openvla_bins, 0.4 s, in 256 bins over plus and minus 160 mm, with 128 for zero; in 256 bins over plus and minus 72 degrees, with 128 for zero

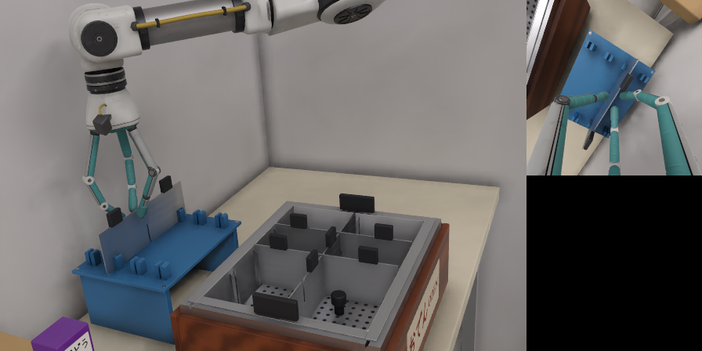R -217 57 982, 10 93 36, -89 -7 44, 23, tips 0 -18 199, 16 9 200, -15 10 199. Base. Camera 1325, -9 -93 -36

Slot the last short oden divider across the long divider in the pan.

129 129 129 128 128 128 34 128 128 128 128 128 128 128 128 128 128 128 128
